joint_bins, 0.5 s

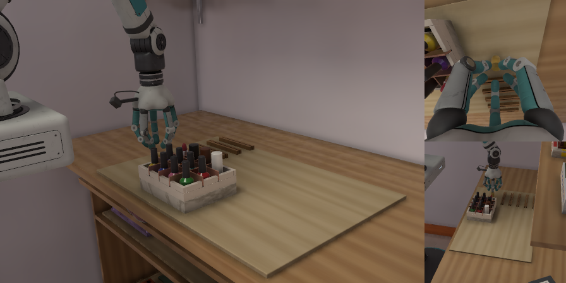R joints -27 31 116 0 33 -3, 477 211 945, 0 -1 -100, 87 50 -1, 32, tips 0 -24 147, 23 -8 147, 15 19 146, -14 19 146, -23 -7 147. Torso joints 766. Base. Camera -29 -739 1270, 56 78 -30, 80 -59 -5

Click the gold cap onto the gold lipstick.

127 135 127 128 122 129 49 128 130 128 126 129 128 127 128 128 128 128 128 129 128 128 128 128 128 128
